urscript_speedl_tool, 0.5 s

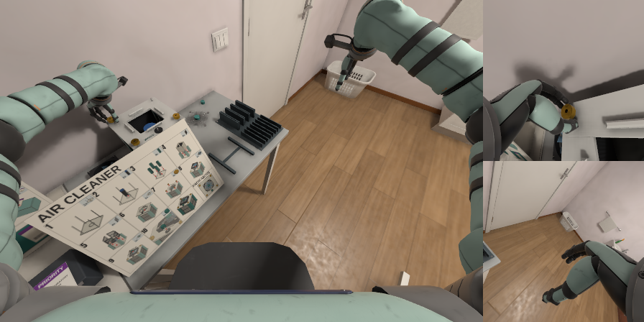R 322 295 518, 0 100 -3, 54 3 84, 69, tips 12 -2 104, 18 80 105, 3 80 105. L -500 432 492, 1 100 1, 99 0 -16, 34, tips 12 -16 104, 18 -62 106, 3 -63 105. Base. Head 0 52. Camera 621, 0 82 57, 100 0 0

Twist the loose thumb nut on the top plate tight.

speedl(in_tool([-0.001, 0.001, 0.000, 0.00, 0.00, 0.00]), a=5) # right
rq_move(38) # right
set_thumb([0.000, 0.000, 0.000]) # right
set_index([0.000, 0.000, 0.000]) # right
set_middle([0.000, 0.000, 0.000]) # right
speedl(in_tool([0.001, 0.001, -0.002, 0.00, 0.00, -0.58]), a=5) # left
rq_move(146) # left
set_thumb([0.000, 0.000, 0.000]) # left
set_index([0.000, 0.000, 0.000]) # left
set_middle([0.000, 0.000, 0.000]) # left
set_base([0.000, 0.000, 0.000])
set_head([0.00, 0.00])
